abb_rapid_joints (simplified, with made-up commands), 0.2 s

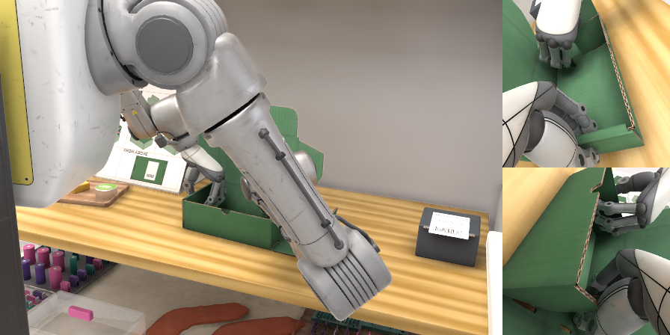R joints 4 37 -24 111 22 -47 -34, 604 -315 26, 53 -31 -79, 53 85 2, 0, tips 18 44 132, 25 57 135, 7 54 135, -11 53 129. L joints 97 6 -144 66 22 21 85, 614 -115 33, -1 18 -98, -6 98 18, 4, tips 17 -39 133, 28 -55 132, 8 -63 134, -11 -70 130. Torso joints 830. Base. Camera -566 -444 540, 93 16 -31, 18 -98 3
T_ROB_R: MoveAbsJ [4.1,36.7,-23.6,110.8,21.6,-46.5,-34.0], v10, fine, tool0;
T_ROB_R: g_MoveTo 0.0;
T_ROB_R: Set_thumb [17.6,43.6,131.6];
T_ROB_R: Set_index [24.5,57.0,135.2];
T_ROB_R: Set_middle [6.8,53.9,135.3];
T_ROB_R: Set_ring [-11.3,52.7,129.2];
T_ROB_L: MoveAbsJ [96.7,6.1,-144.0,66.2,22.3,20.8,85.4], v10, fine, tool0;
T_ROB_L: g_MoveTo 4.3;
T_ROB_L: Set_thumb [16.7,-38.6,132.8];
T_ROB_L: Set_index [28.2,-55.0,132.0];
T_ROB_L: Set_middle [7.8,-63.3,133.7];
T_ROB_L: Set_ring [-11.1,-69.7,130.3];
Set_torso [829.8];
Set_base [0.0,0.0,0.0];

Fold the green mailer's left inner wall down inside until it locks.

T_ROB_R: MoveAbsJ [4.0,36.6,-23.7,110.1,21.5,-45.9,-34.2], v30, fine, tool0;
T_ROB_R: Set_thumb [30.6,79.6,110.6];
T_ROB_R: Set_index [19.5,31.0,121.2];
T_ROB_R: Set_middle [4.7,36.9,124.4];
T_ROB_R: Set_ring [-11.2,50.8,128.3];
T_ROB_L: MoveAbsJ [96.7,3.8,-146.1,63.1,18.6,22.9,91.6], v80, fine, tool0;
T_ROB_L: g_MoveTo 0.0;
T_ROB_L: Set_thumb [21.8,-76.9,112.6];
T_ROB_L: Set_index [22.0,-42.0,125.6];
T_ROB_L: Set_middle [6.3,-51.9,129.3];
T_ROB_L: Set_ring [-11.2,-66.7,129.7];
Set_torso [827.7];
Set_base [0.0,-0.1,0.0];
